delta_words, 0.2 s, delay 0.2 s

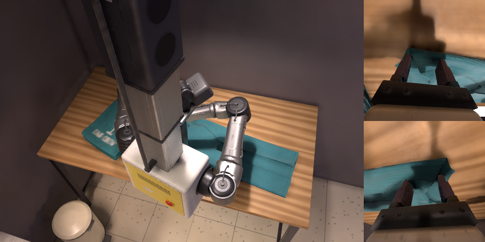R -123 1362 925, 3 100 -2, -89 3 45, 58. L -43 1418 1124, 2 100 -1, 89 -3 -45, 57. Base. Camera 1450, -5 79 61, 100 6 0

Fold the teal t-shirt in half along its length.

R left 15 down 40 away 6 tipaway 0 L right 0 B500500500
